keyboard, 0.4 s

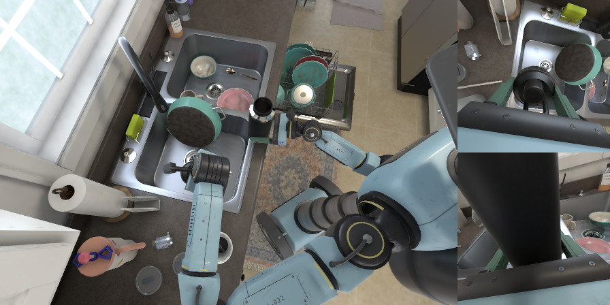R 81 829 383, -96 22 16, 17 0 99, 84. L -124 689 169, -34 92 19, 29 -9 95, 73. Camera 1833, -3 95 32, 100 3 0

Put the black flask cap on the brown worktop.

R> x10 L> a44 f68 s52 k10 e11 l9 x10
